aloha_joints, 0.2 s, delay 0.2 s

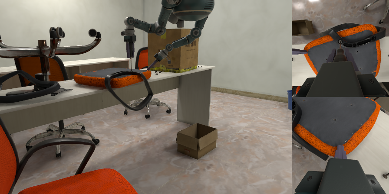R joints 6 -12 -43 56 1 -24 -8, 304 131 832, 46 53 -71, 76 -65 0, 0. L joints 34 -16 65 110 -38 -107 112, 243 353 950, 1 -1 -100, -7 100 -2, 30. Torso joints 705. Camera -1031 1351 1075, 72 -64 -25, -67 -74 -1
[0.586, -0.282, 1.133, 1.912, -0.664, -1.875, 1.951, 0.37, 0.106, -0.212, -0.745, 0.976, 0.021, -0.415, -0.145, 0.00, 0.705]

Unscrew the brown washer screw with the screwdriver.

[0.489, -0.228, 1.000, 1.939, -0.578, -1.964, 1.737, 0.00, 0.134, -0.238, -0.735, 0.885, 0.011, -0.381, -0.141, 0.00, 0.704]
